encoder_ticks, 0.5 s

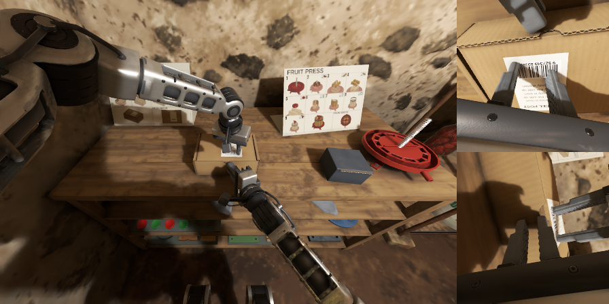R joints -4 11 -36 113 -21 -29 124, 455 -10 865, 89 41 -22, 24 0 97, 14. L joints 105 3 -124 77 104 -54 48, 518 -17 895, 21 -7 -98, 36 93 1, 35. Torso joints 405. Base. Head 0 45. Camera 121 0 1281, 71 0 -71, 0 -100 0
2002,2177,1642,3336,1808,1718,3458,14,3238,2083,635,2920,3227,1437,2590,35,405,0,0,2048,2047,2560

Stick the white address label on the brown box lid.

2006,2176,1642,3334,1810,1716,3458,14,3261,2103,652,2951,3242,1412,2596,75,405,0,0,2048,2048,2560
